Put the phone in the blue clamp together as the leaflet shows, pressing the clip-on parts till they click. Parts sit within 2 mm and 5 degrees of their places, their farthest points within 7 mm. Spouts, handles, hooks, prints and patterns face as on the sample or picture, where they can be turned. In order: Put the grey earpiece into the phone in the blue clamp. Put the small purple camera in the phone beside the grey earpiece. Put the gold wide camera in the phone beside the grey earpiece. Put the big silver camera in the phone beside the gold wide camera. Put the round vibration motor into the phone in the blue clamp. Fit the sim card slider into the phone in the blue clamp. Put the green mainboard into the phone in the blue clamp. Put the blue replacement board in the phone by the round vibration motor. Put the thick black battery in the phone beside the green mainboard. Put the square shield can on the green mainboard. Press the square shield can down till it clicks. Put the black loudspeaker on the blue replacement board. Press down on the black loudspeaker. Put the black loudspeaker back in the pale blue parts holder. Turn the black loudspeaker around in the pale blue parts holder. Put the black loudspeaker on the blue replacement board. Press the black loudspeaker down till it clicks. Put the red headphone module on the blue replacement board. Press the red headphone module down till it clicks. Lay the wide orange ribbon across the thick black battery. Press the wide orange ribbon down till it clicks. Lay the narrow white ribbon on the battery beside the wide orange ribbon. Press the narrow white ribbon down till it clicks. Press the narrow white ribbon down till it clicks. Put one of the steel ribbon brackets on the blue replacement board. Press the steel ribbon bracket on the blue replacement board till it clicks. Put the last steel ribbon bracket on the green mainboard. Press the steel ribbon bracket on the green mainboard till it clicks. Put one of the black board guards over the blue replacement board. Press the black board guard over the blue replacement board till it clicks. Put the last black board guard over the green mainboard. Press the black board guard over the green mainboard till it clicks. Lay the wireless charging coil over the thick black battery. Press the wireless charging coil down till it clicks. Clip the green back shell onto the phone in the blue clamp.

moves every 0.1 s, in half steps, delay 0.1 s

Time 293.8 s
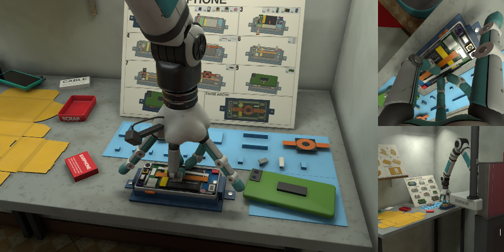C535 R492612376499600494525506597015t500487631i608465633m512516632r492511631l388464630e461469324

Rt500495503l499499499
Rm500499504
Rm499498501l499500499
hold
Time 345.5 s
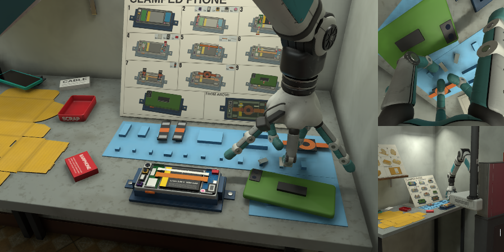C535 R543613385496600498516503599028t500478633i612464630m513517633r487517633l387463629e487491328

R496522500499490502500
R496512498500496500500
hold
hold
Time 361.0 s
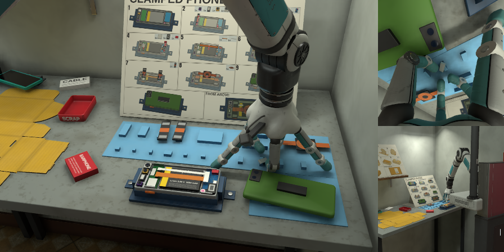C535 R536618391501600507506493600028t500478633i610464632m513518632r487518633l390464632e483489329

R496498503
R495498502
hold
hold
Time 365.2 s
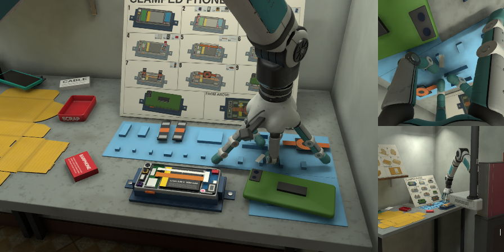C535 R537617395502600510506490599025t500480632i611464631m512517632r488517632l390464632e483489330

R494474490500508500500t500501500i502499498m500500501r500499500l497499497
R489480487496526500500t500499501r500501501
R485490485488544501500l496499496
R482494486484554500500l496499496
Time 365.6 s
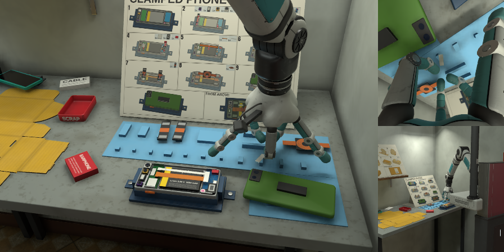C535 R535612392503600507519493598022t500481632i612464630m512516632r489515632l390464632e481486328

R482494483485556499500t500499501
R483494484488550498500
R489496487490538497500
R495498493496520498500
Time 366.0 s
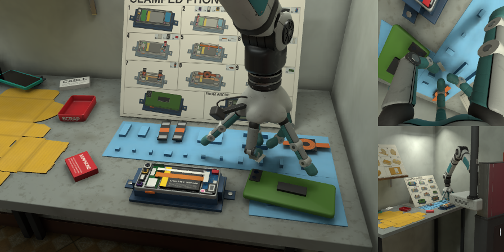C535 R531612389504600494557502582024t500480633i612463630m512516633r489516632l391465632e479485330

hold
R501498498500500500500
hold
R498498499
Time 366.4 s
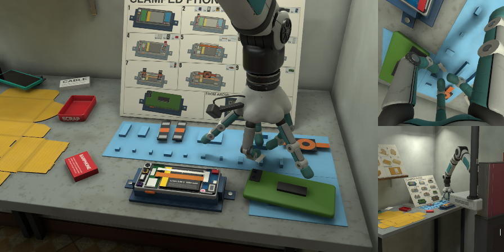C535 R531612389505600494559502581024t500480633i612463630m512516633r489516632l391465632e479485330

hold
hold
hold
R501512498
R501524498
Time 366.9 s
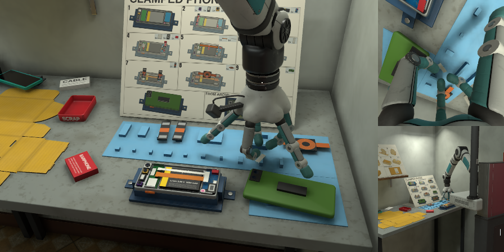C535 R531612389505600494559502581024t500480633i612463630m512516633r489516632l391465632e478485330

R499528497
R499522497
R499512497
Rl498499498
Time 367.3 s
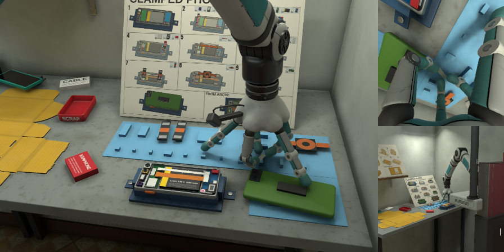C535 R531617389504600494559503581024t500480633i612463630m512516633r489516632l390465632e480488332

Rl498499498
Rl497499497
Rt500501500m499499500r500499500l497499496
Rt500504500m497496500r502497500l497499497
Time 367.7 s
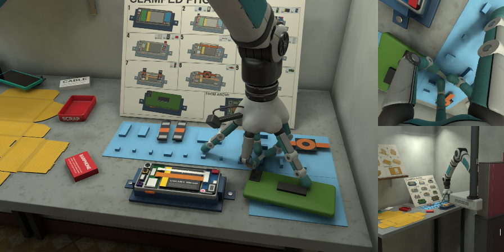C535 R531618389505600493559503581024t500480633i612463630m512516633r489516632l390464632e480489332

Rt500505500r502496500
Rt500505500m497496500r503496500
Rt500500499m500500499r500500499l498499498
Rt500500499i499501501m500500499r500500499l500499500
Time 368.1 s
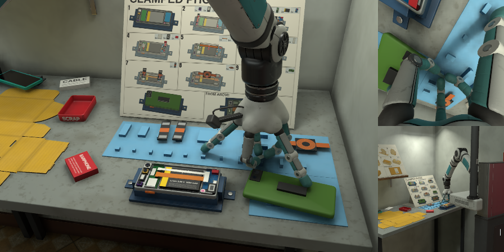C535 R531617389505600493559503581016t500484633i612463630m509513633r490513632l389464631e480489332

Rt500502499i497501502m499498499r501499500l501500501
Ri497501503l502501502
Rl503501502
Rl503501502
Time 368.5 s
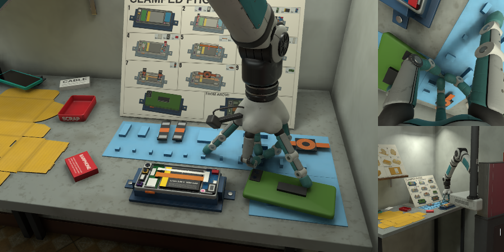C535 R531618389505600494559502581014t500486632i607465634m509512632r491513632l390464632e480489332

Ri500500499r501499499
Rl504501503
R498498499m499500499l504501503
hold
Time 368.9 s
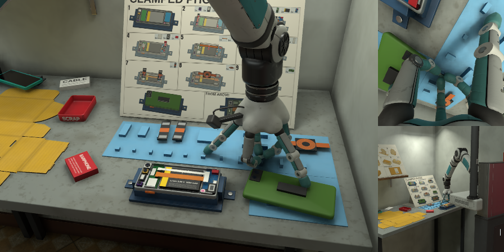C535 R531617389505600494559502581013t500486632i606466636m509511632r491512632l392465633e480489332

R501494498i502499498m499499499
R501492498
R501490498
R498490499
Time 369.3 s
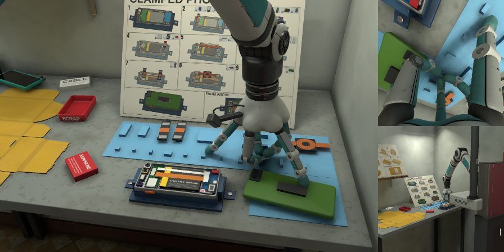C535 R531617389505600494559503581012t500486632i604466637m508511631r491512631l395466636e480488332

Rt500500501i509497492m501501501r499501501l491497493
Rt500500501
R501498498t500501499i506498494m500500501r500499500l497499497
Ri502500498m499499500
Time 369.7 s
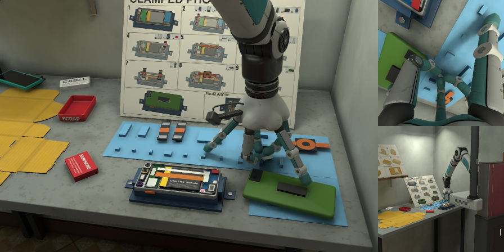C535 R531616389504600494559502581013t500486633i608465634m508511632r491512632l389464631e479488332

Rt500501499i500501500l503501503
Ri501500499
Rt500499501i507498494m500500501r500501501l494498494
Ri509497492r501500501l496499496
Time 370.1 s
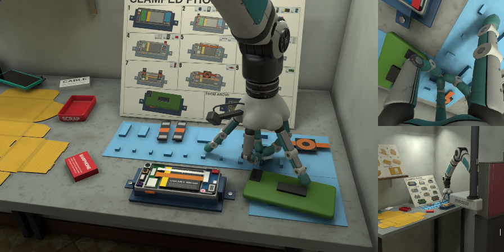C535 R531616389504600494559502581010t500487631i606466636m508510632r491511632l393465634e479488332

Ri507497493l496499496
R499494497i503499497
R499490497l494498494
R500488500
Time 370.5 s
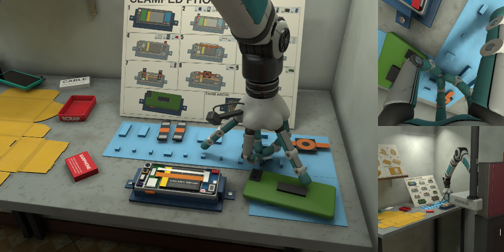C535 R531615389505600494559502581011t500486632i613464629m508511633r492511633l392465633e479487331

R500488500l496499496
Rl496499496
R499496497
hold
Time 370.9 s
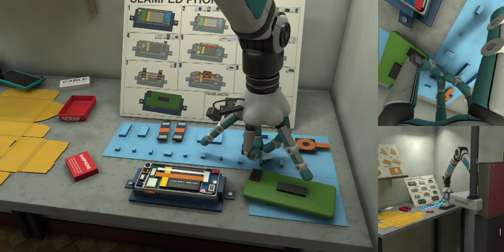C535 R531613389505600494559502581011t500486632i613464629m508511633r492511633l391465632e479486331

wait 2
R509496500501484503500t500497500m502503499r498502500
R519494503503464506500t500494500m504506499r496505500
R525494504505454507500t500491500m506508500r495507500
R528494506506450506500r496506500
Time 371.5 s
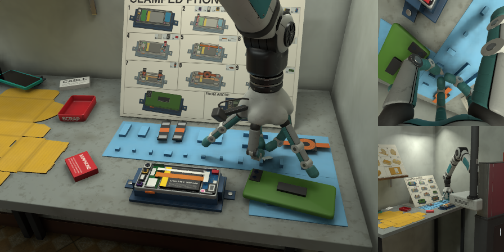C535 R534613390502600496544503590019t500482632i613464629m510514632r490514632l390465632e481488330

R526494507505454503500
R520496506505462503500m501501500
R511498501504476502500
hold
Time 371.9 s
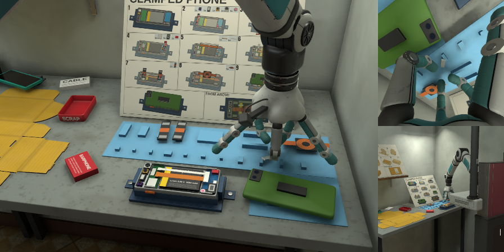C535 R538612391500600500516500599030t500477632i613464629m514519633r487518632l390465632e483489330

R499496497500500500500
hold
R498498499
hold
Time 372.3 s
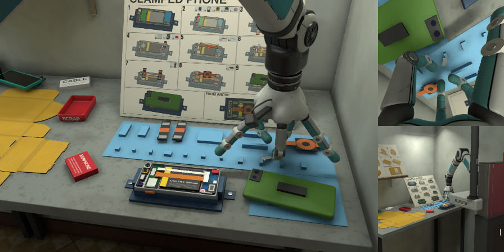C535 R539612391500600500513500599030t500477632i613464629m514519632r487519632l390465632e484489330

hold
hold
R487502500503514499500
R473508499507526499500
R470510500507528499500
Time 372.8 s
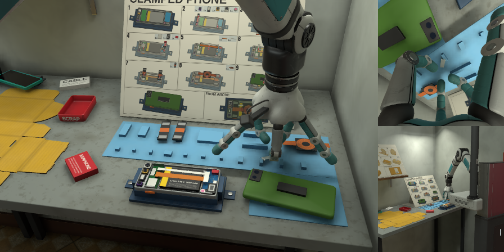C535 R537613392500600501519499598030t500477632i613464629m514519632r487519632l390465632e483489330

R478512499507524499500
R487512502504514500500
R495512502
R501506503
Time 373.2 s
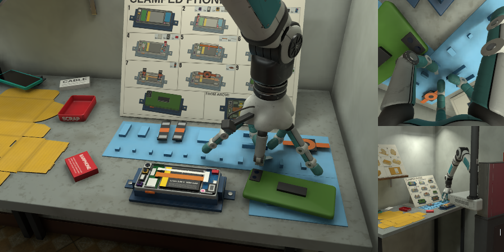C535 R533616392501600505533495594030t500477632i613464629m514519632r487519632l390465632e481487330

R501502503
R500500504
R502500505
R502498505
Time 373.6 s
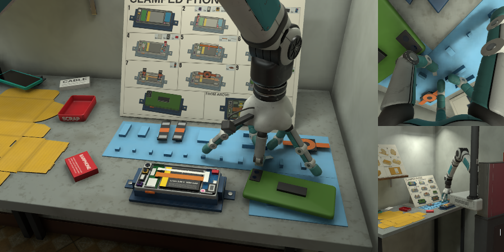C535 R533617393501600505533495594030t500477632i613464629m514519632r487519632l390465632e482489331

R502498505
hold
hold
hold
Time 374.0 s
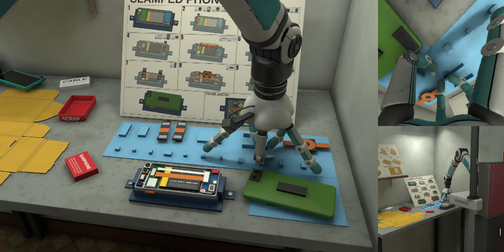C535 R534617394501600505533495594030t500477632i613464629m514519632r487519632l390465632e482489331

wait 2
R501498503t500501500m499499500r500499500l497499497
R502494505t500503498i497501503m498498498r502497498l499499499
R501484503t500501500i499500500m499499500r500499500l497499497
R500472500i500499500
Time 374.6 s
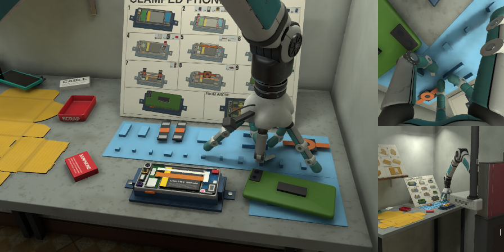C535 R534616395501600505533495594027t500479631i611464631m512517632r488517632l391464632e482489331

R502472496500490500500
R503482495498478499500i501500499l496499496
R506488494496462498500
R506492494496446498500
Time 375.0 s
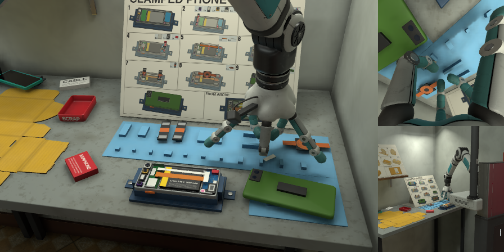C535 R534612395501600504522496597028t500478632i612463630m513518632r487517632l390464632e481487330

R506494492496438498500
R507496490496436498500
R507494490496436500500
R505494491497438501500
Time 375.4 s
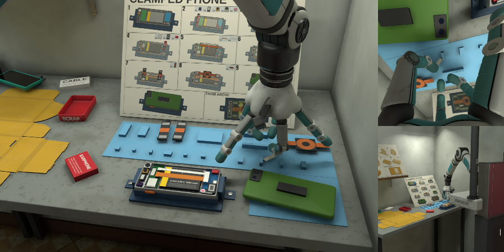C535 R536611393500600501470499595028t500478632i612464629m513518632r487517632l390464632e482488330

R504496493498450499500
R503496495498464499500
R502496496498480499500
R499498497
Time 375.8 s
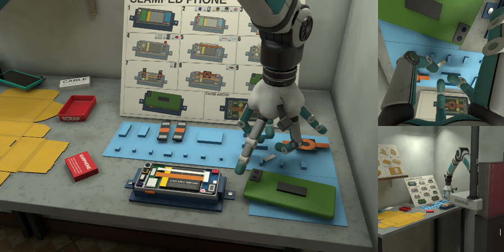C535 R537610392500600500445500584028t500478632i612464629m513518632r487517632l390464632e482488330

hold
hold
hold
R501500498500482500500
R500500500500460500500
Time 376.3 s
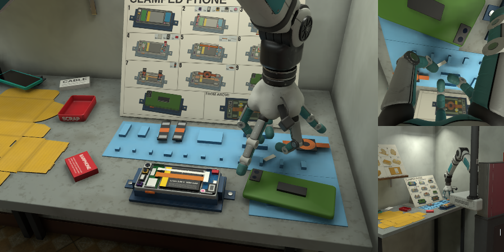C535 R537610392501600500444500583028t500478632i612464629m513518632r487517632l390464632e482488330

R498502499500446500500
R496502498500438500500
R499502497500434500500
R499502497500432500500
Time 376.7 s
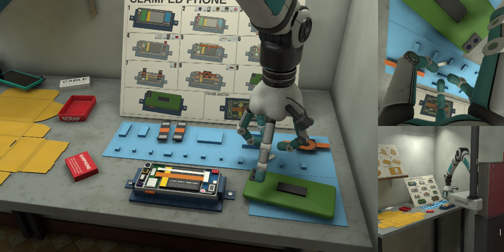C535 R537611392500600500415500552028t500478632i612464629m513518632r487517632l390464632e482488330

R499502497500432500500
R499502497500432500500
R498502499500432500500
R498502499500434500500
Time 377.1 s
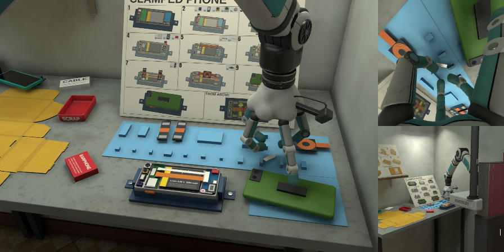C535 R537612392500600500400500504028t500478632i612464629m513518632r487517632l390464632e482489330

R498502499500434500500
R499502497500434500500
R499500497500444500500
R499500497500458500500
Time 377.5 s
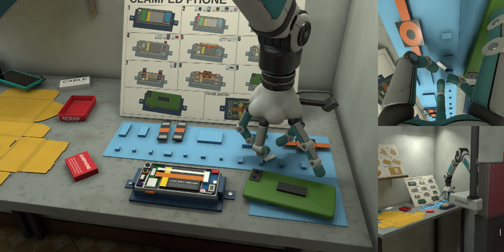C535 R537613392500600500408500461028t500478632i612464629m513518632r487517632l390464632e482489330

R499500497500478500500
hold
hold
hold
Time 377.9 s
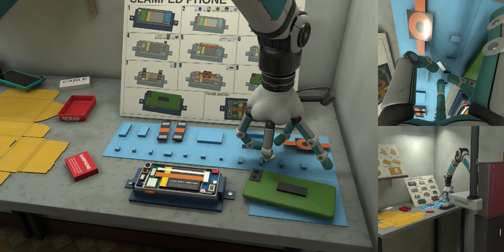C535 R537613392500600500417500444028t500478632i612464629m513518632r487517632l390464632e482489330

hold
R503508499
R505520498
R505524498
R503520499
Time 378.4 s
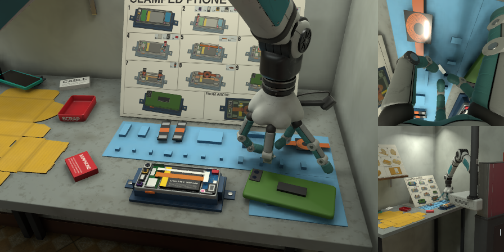C535 R538616392500600500417500444028t500478632i612464629m513518632r487517632l390464632e484492331

R499516497
R498512499
R498506499
hold
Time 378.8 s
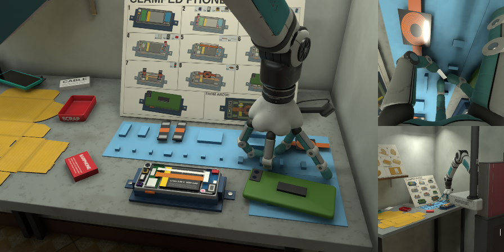C535 R538619392500600500417500444028t500478632i612464629m513518632r487517632l390464632e484493332

hold
Rt500501500m499499500r501499500l497499497
Rt500504500m497496500r503497500
hold
Rt500504500m497496500r503496500
Rt500504500m497496500r503496500
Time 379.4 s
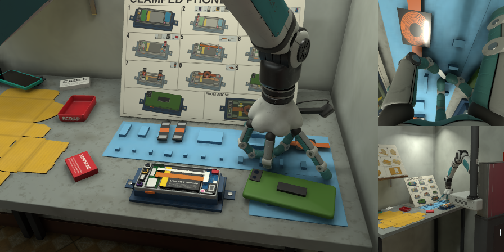C535 R537620392500600500417500444021t500482632i612464629m510514633r489515633l389464631e484494332

R501500498t500504500r503496500l498499498
Rt500501499i499500501m499499499r501499499
Ri497501503l501500500
Rt500502499i496501504m498498499r502499499l502500501
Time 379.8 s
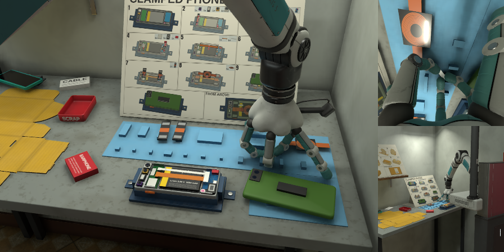C535 R538620392500600500417500444015t500484632i612464630m509512632r490512632l390464631e484494332

Ri495502504l502501502
Ri495502504
R499500497i496501503
Ri497501502l499500499
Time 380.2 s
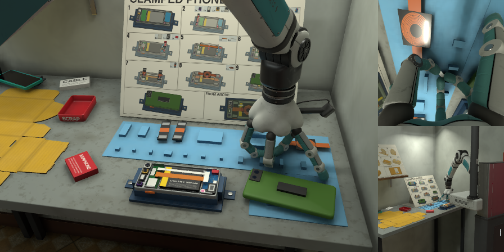C535 R538619392500600500417500444013t500485632i606466635m509510632r490512632l392465634e484494332

hold
R499498497
Rl502500501
R500496500l503501502
R500492500l503501502
R500488500i499500501l502501502
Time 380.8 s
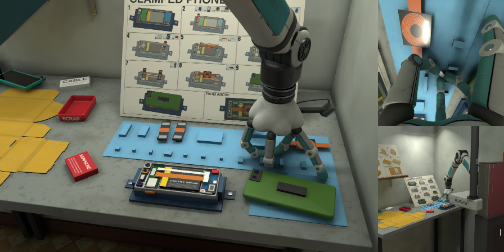C535 R538619392500600500417500444013t500485632i604466636m509511633r491512632l395466635e484493332

R501486498
R501488498
R501490498
R500492500l499500499
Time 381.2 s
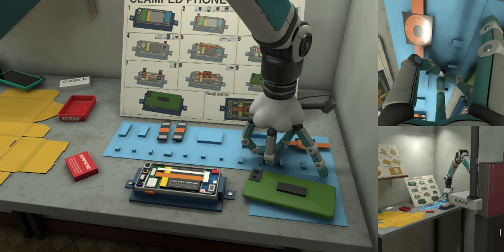C535 R538617392500600500417500444013t500485632i604466636m509511633r491512632l396466637e484492332

hold
Rl499499499
Rl501500500
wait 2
R499482497502502501500
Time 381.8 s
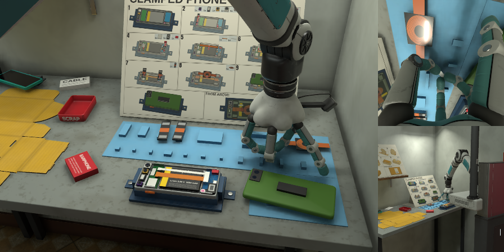C535 R538616392500600500417500444013t500485632i604466636m509511633r491512632l397467637e484492331

R497464496502504501500
R485456494500518500500
R470462489500534500500
R456476485501548498500
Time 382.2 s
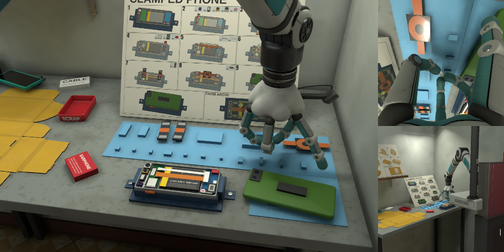C535 R536610392500600500412500452013t500485632i604466636m509511633r491512632l397467637e482488330

R446490483501558498500
R442498481500564500500
R442498481502566501500
R442498481503566499500
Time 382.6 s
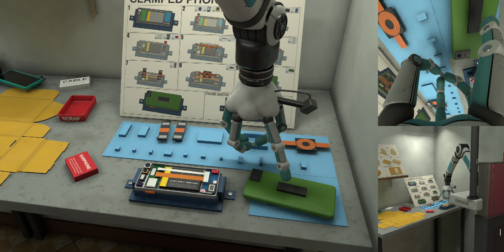C535 R525608388501600501400501494013t500485632i604466636m509511633r491512632l397467637e476480327

R445498480503566499500
R445498480503566499500
R444500482502566501500
R442498481502564501500
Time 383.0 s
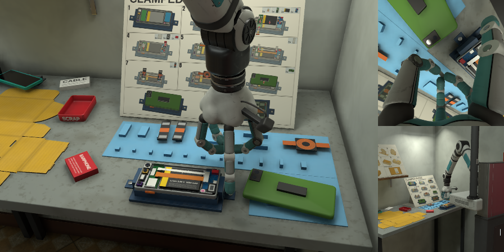C535 R513608385503600502409502542013t500485632i604466636m509511633r491512632l397467637e470474325

R442498481503564499500
R443498479503566499500
R444498482504566502500
R444498482504566502500
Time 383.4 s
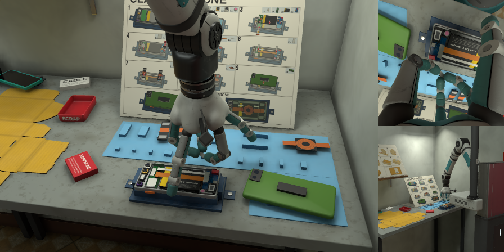C535 R500608381504600502440501580013t500485632i604466636m509511633r491512632l397467637e463469323

R445500480504566500500
R443498479504566500500
R445498480504564502500
R449500482504560502500
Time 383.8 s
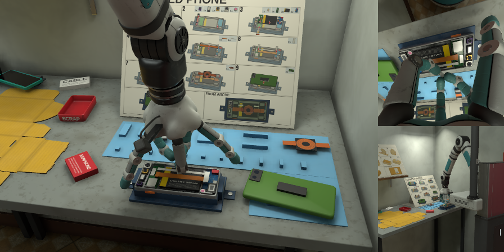C535 R486608377506600503491497600013t500485632i604466636m509511633r491512632l397467637e456464320

R457502484504552502500
R470508489502536501500
R483516493502520501500
hold
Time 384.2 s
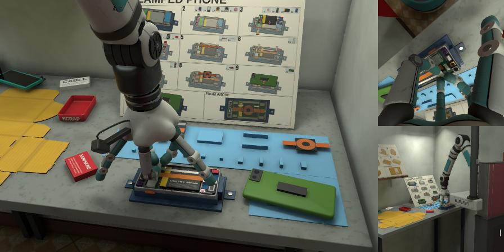C535 R480609374506600503518496598013t500485632i604466636m509511633r491512632l397467637e453463319

R499504497
hold
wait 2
R502502496
R502506496
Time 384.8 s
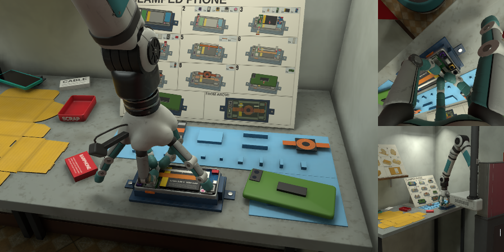C535 R479611374506600503519495598013t500485632i604466636m509511633r491512632l397467637e453463320

hold
R502500501
R502500501497500501500
R502500501495500502500
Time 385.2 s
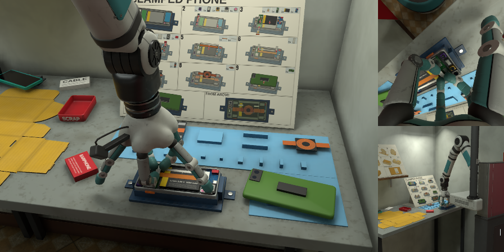C535 R479612374506600503519496598013t500485632i604466636m509511633r491512633l397467637e453464321

hold
R500500500498500499500t500502499
hold
hold
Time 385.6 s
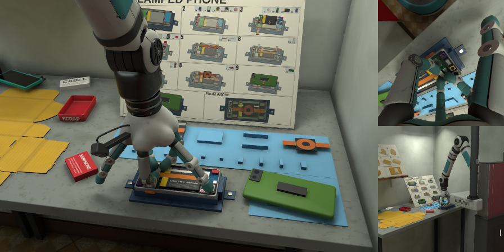C535 R479612374506600500519499598013t500485633i604466636m509510632r491511632l397467637e454465322

hold
Rt500501499l499500500
Rt500498500i504499497m501503500r499503500l496498497
Rt500494500i508497494m503507500r497506500l493498495
R501498498t500493500i508497493m504508500r496507500l492497493
